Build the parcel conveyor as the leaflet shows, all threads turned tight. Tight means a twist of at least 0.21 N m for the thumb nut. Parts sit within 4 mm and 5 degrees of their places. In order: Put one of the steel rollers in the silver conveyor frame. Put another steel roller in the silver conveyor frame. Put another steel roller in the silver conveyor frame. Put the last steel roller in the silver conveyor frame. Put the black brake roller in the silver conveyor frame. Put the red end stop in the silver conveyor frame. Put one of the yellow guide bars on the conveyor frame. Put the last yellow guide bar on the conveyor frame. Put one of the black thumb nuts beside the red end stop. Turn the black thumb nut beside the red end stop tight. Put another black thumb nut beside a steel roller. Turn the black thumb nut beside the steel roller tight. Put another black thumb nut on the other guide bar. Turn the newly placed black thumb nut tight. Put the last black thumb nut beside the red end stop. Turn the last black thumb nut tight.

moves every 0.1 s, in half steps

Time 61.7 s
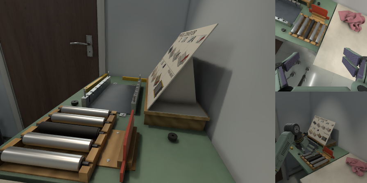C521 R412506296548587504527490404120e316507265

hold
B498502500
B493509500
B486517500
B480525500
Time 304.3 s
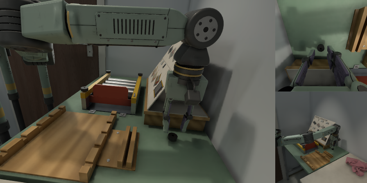C521 R530553330502599510401500510038e439497330

R503556503
R501544502
R500524500
hold
R500502500
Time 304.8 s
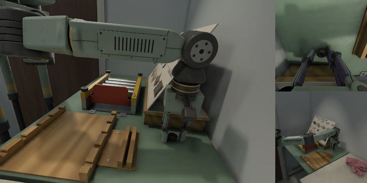C521 R530561330502599510401500510038e439502329

R500500500500498500477
hold
hold
hold
hold
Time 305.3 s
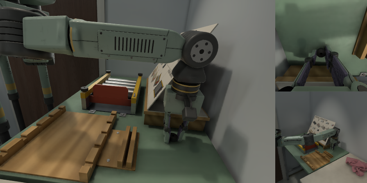C521 R530561330501599510400500509025e439502329

hold
hold
hold
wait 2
R498494501
R493484498
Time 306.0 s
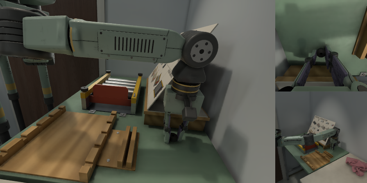C521 R530561330501599510400500509025e439501329

R475470493500496500500
R451460491502490499500
R426452486500486500500e431478470
R409446485501480502500
R410450500501474502500
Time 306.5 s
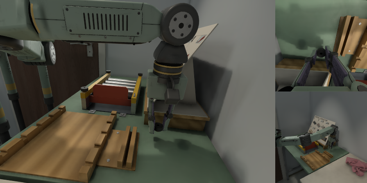C521 R518552328501600510400501501025e424495323

R423454521501466502500
R444462554501456502500
R466468584501448502500
R482472602501444502500
R489474609501442502500
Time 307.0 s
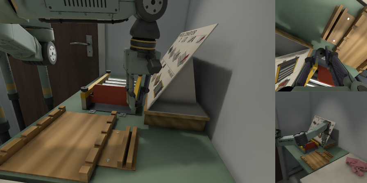C521 R502540344497600509409501458025e416489322

R490476606501444502500
R493478595500450500500
R495484571500464500500
R496490541501480502500
R497496518503490501500
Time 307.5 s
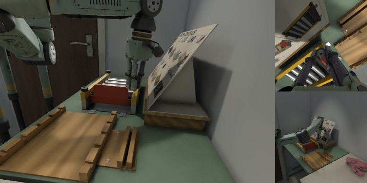C521 R500535365493600506432499427025e423487325

hold
hold
hold
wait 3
R501502502499500498500
R503506503499500496500
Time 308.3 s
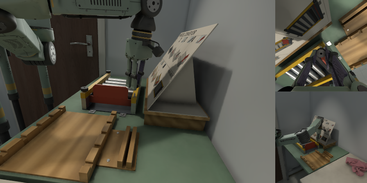C521 R500535366493600506433500426025e423487325

R503508503
R501510502
R500510500
R500510500
R500510500
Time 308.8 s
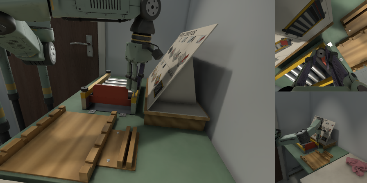C521 R500538366494600506433501426025e423488325

R500510500
R500510500
R500510500
R500510500
R500510500
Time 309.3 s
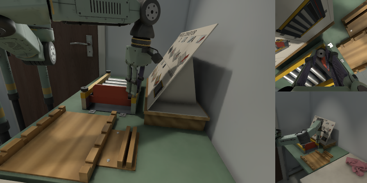C521 R500540366494600506433501426025e423489324

R500512500
R500516500
R500500500
hold
hold
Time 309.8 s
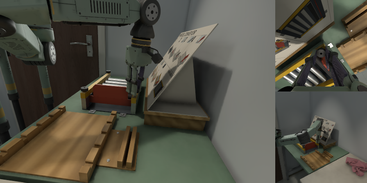C521 R500540366494600506433501426025e423489324

hold
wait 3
R499502498
R497504499
R497508499
R500512500
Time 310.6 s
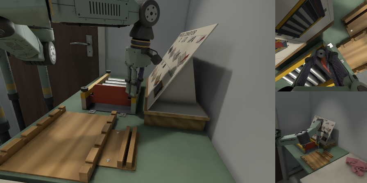C521 R500542366494600506433501426025e422490324

R502512499
R500508500
hold
R502502499497500499500
hold
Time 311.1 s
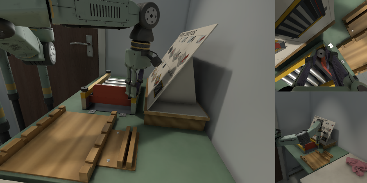C521 R500543366494600506433501426025e423490324

hold
R500500500500500500500
hold
hold
hold
R500500500500500500510
R500500500500500500508
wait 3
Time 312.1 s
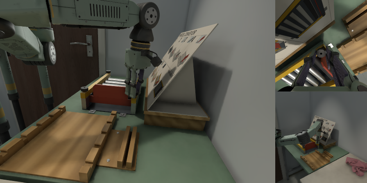C521 R500543366494600506433501426032e422490324

hold
R500500500497500497500
R502502499491500492500
R501504497490500489500
R499502498494500494500
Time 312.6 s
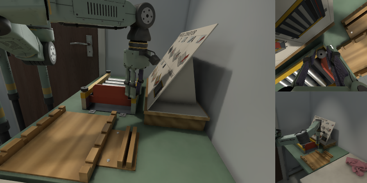C521 R500543366500600500433500426033e421489324

hold
hold
R501502502500536500487
R500502500500558500500e501508497
R498500501500504500500e507534489
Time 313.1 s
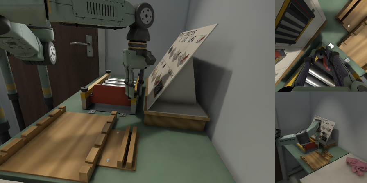C521 R500543366500600500418500442027e421488324

R500500500500430500503e509540489
R498500501500396500500
R500500500500388500500
R500500500500388500500
R500500500500388500500e503514497
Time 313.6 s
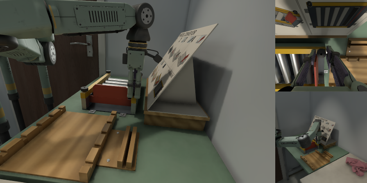C521 R500543366500600500501500400032e423498322

R500500500499390498500e498496501
R498500501500390500500
R500500500500388500500e500500500
R500500500500390500500e498496501
R500500500500390500500
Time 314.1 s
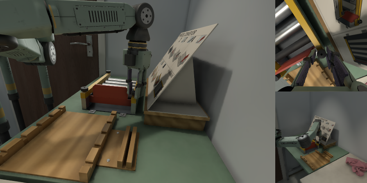C521 R500543366500600500587500450032e423498322

R500500500500390500500e502504499
R500502500500390500500e498492501
R500500500500388500500
R500500500500390500500e498494501
R500500500500388500500e496492501
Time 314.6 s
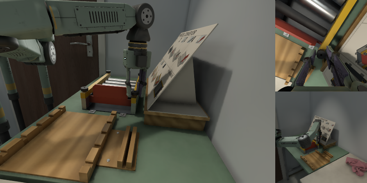C521 R500543366500600500587500549032e423498322

R498498501500392500500
R500500500500390500500e500500500
R502502499500388500500e498494501
R500500500500398500500
R500500500500434500500
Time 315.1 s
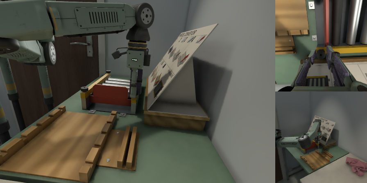C521 R500543366500600500509500600032e423499322

hold
hold
R500500500500500500500
hold
hold
R500500500500546500488
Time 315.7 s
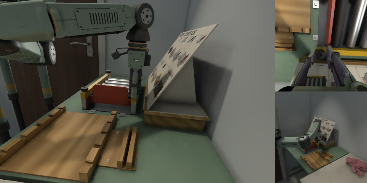C521 R500543366500600500508500600032e424500321

R500500500500592500500
R500500500500610500500
R500500500500612500500
R500500500500610500500
R500498500500610500500
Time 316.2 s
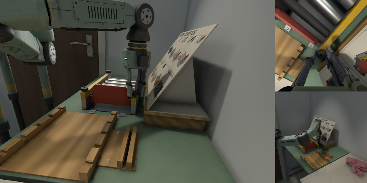C521 R500543366500600500589500545026e422493323

R500498500500612500500
R500498500500610500500e494486502
R500498500500608500500
R500498500500610500493e498496501
R498498501500610500504e499506498
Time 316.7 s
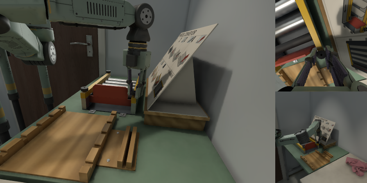C521 R500544366500600500584500445025e421488324

R498498501500612500500e500500500
R498498501500610500500e499502498
R497498499500610500500
R497498499500608500500e500502500
R497498499501610502500e500502500
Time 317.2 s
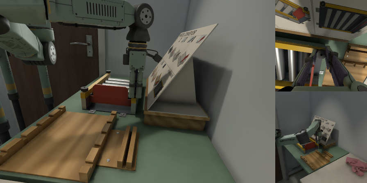C521 R500544366501600500497500400025e420488324

R498498501501612502500e502504499
R496498501501614502500e502502499
R496498501501612502500e498496501
R496498501501594502510e501506497
R496498501500518500507
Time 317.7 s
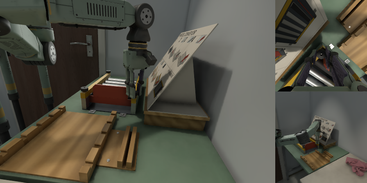C521 R500544366500600500419500442027e421489324

R496498501500436500500
R500500500500396500500e510540491
R500502500501390502500
R500500500500390500500
R500500500500388500500
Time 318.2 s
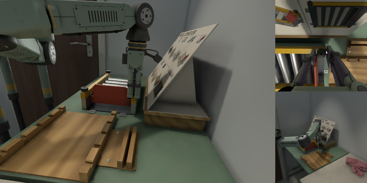C521 R500543366501600500501500400032e423498322

R500500500500392500500e501496502
R500502500500392500500
R500498500499390498500e502504499
R500500500499388498500e498494501
R500500500500388500500
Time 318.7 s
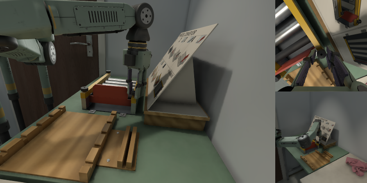C521 R500543366501600500586499450032e423498322

R500500500500388500500e502506499
R500500500500390500500e498494501
R498500501498390501500
R500500500500392500500e501494502
R502502499500390500500e496490501
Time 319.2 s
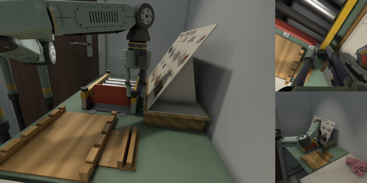C521 R500543366500600500587500549032e423498322

R499500498499392498500
R500498500500390500500e499504498
R500500500500390500500e498494501
R500500500500398500500
R500500500500434500500
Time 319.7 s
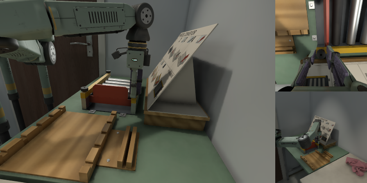C521 R500543366500600500509500600032e423499321

R500500500500478500500
hold
hold
R500500500500546500488
R500500500500592500500
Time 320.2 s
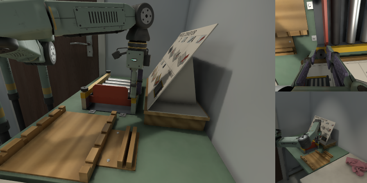C521 R500543366500600500527500596028e423499321

R500500500500608500500
R501500502500612500500
R501500502500610500500e490462509
R500500500500610500494
R500500500500610500500
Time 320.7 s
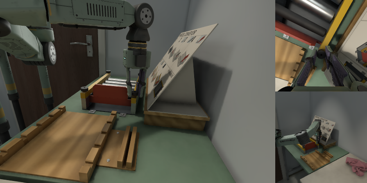C521 R500543366500600500597500525025e421489324

R500500500500610500500e498496501
R500500500500608500500
R500500500500610500500e501506497
R500500500500610500500
R497500499502612499500e499504498
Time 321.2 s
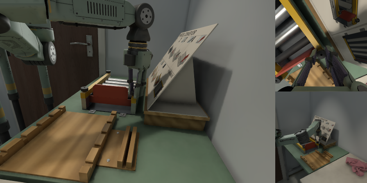C521 R500543366501600500571499429025e421488324

R497500499500610500500e499508496
R497500499501610502500e500500500
R497500499501608502500e502504499
R496500499501610502500
R496500499501610502500e501508497
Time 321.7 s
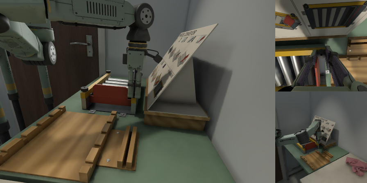C521 R500543366501600500475500403025e420487324

R496500501501610502500
R496500501501610502500e499504498
R496500501501594502510e501510496
R496500501501518502507
R496500501500436500500
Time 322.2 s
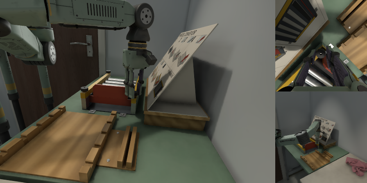C521 R500543366500600499427500432032e421489323

R500500500500396500500
R500500500500390500500
R500500500500390500500
R500500500500390500500
R500502500500390500500e502506499
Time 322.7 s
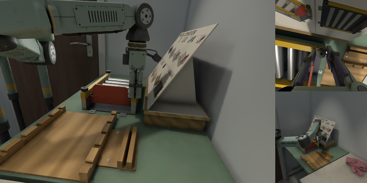C521 R500543366501600500522500402032e423498322

R500500500500388500500
R500498500500392500500
R502500499500390500500e501496502
R500502500500392500500
R498500501500390500500e504510499
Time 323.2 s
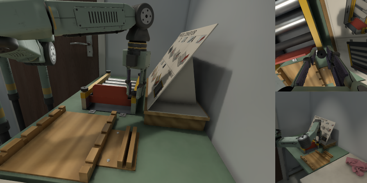C521 R500543366500600500595500469032e423498322

R500500500500390500500e498492501
R500500500500390500500
R500498500500390500500e500500500
R500500500500390500500e496490501
R500500500499390498500
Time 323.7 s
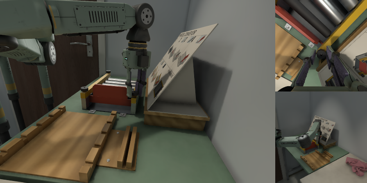C521 R500543366500600500582500557032e423498322

R500500500499388498500e502506499
R500502500500390500500e499490503
R500500500500398500500
R500498500500434500500
hold
